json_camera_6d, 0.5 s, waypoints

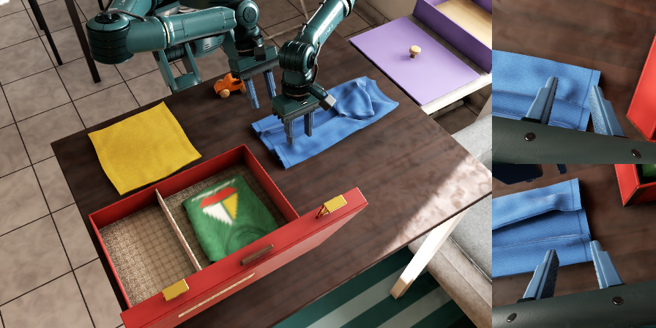R 43 -159 1133, 25 86 45, -85 42 -31, 40. L 126 -69 1089, 11 72 68, -86 41 -30, 40. Base. Camera 924, 0 -59 -81
{"right": {"position": [0.043, -0.159, 1.133], "rotation": [0.455, 0.304, -0.837, -0.854, 0.416, -0.313], "gripper": 0.040}, "left": {"position": [0.126, -0.069, 1.089], "rotation": [0.494, 0.556, -0.668, -0.862, 0.409, -0.298], "gripper": 0.040}, "base": [0.000, 0.000, 0.000]}

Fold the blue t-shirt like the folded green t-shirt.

{"right": {"position": [0.042, -0.128, 1.173], "rotation": [0.426, 0.267, -0.865, -0.865, 0.401, -0.302], "gripper": 0.040}, "left": {"position": [0.110, -0.045, 1.111], "rotation": [0.491, 0.537, -0.686, -0.863, 0.411, -0.296], "gripper": 0.040}, "base": [0.000, 0.000, 0.000]}
